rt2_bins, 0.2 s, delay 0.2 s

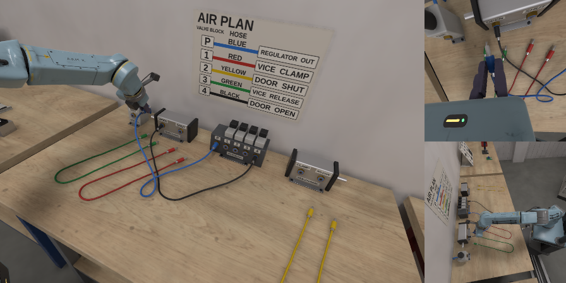R 684 373 168, 44 24 -87, 42 -91 -3, 13. Base. Camera 384 -293 571, 56 57 -60, 75 -65 8

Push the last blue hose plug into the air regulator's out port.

0 128 128 128 128 128 128 255 112 162 128
